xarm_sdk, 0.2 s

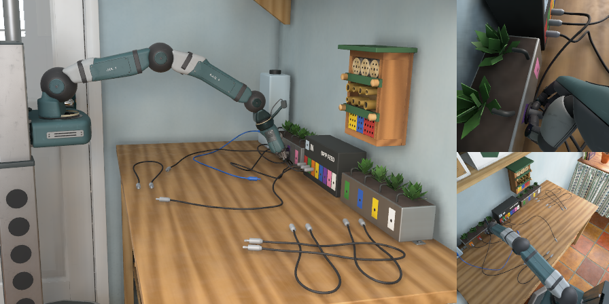R 821 -179 36, 69 39 -61, -20 -71 -68, 0, tips 14 39 105, 18 60 109, 6 45 62. Base. Camera -167 -1844 479, 40 89 -22, 91 -41 2
arm.set_servo_cartesian([820.8, -179.3, 36.0, -131.9, -24.4, -40.5])
arm.set_gripper_position(0)
arm.move_thumb(14.0, 38.6, 104.6)
arm.move_index(17.9, 59.9, 109.0)
arm.move_middle(6.2, 44.7, 62.4)
base.move(0.0, 0.0, 0.0)

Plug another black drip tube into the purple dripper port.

arm.set_servo_cartesian([827.2, -177.5, 40.6, -131.6, -25.1, -40.0])
arm.set_gripper_position(2)
arm.move_thumb(21.8, 60.9, 87.7)
arm.move_index(24.7, 33.0, 88.7)
arm.move_middle(6.2, 44.7, 62.8)
